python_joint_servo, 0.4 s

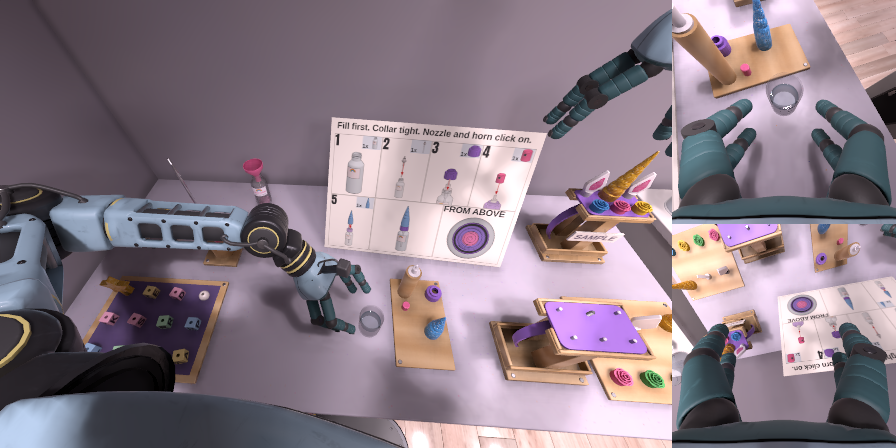R joints 136 31 -124 69 128 -99 -61, 527 -234 363, 0 0 -100, 0 100 0, 112, tips 19 -66 131, 19 66 131, -19 66 131, -19 -66 131. L joints 64 64 -90 132 -89 45 -128, 311 50 67, -8 -67 -74, -99 12 0, 65, tips 19 41 131, 19 -41 131, -19 -41 131, -19 41 131. Torso joints 626. Base. Head 17 52. Camera 125 22 559, 59 18 -79, 29 -96 0
right.servo_j([2.376, 0.543, -2.160, 1.200, 2.225, -1.724, -1.068])
right.gripper.move(0.112)
right.move_thumb(0.019, -0.066, 0.131)
right.move_index(0.019, 0.066, 0.131)
right.move_middle(-0.019, 0.066, 0.131)
right.move_ring(-0.019, -0.066, 0.131)
left.servo_j([1.119, 1.114, -1.565, 2.310, -1.555, 0.782, -2.242])
left.gripper.move(0.065)
left.move_thumb(0.019, 0.041, 0.131)
left.move_index(0.019, -0.041, 0.131)
left.move_middle(-0.019, -0.041, 0.131)
left.move_ring(-0.019, 0.041, 0.131)
torso.move(0.626)
base.move(0.000, 0.000, 0.000)
head.move(0.295, 0.905)

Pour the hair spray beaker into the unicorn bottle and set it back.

right.servo_j([2.377, 0.543, -2.160, 1.199, 2.226, -1.726, -1.069])
left.servo_j([1.091, 1.005, -1.651, 2.244, -1.689, 0.706, -2.170])
torso.move(0.625)
